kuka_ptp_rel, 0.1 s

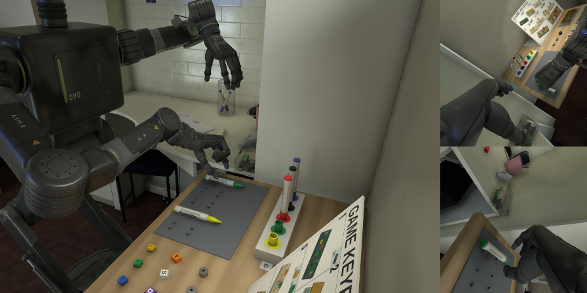R joints 67 14 -90 108 22 -56 14, 422 132 52, 57 2 -82, 12 99 11, 22, tips 15 21 125, 15 72 125, 6 44 74, -10 41 66, -21 39 60. L joints 110 86 -81 136 93 -74 28, 336 274 266, 0 -1 -100, -91 42 -1, 96, tips 15 12 123, 21 -106 124, 4 -106 125, -13 -107 122, -28 -104 102. Torso joints 293. Base. Camera 778 -550 513, -42 79 -45, 88 47 1

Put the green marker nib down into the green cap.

R: PTP_REL {A1 -0.15, A2 -0.07, A3 -1.17, A4 0.23, A5 -1.63, A6 0.67, A7 -1.36}
R: GRIP(22.4)
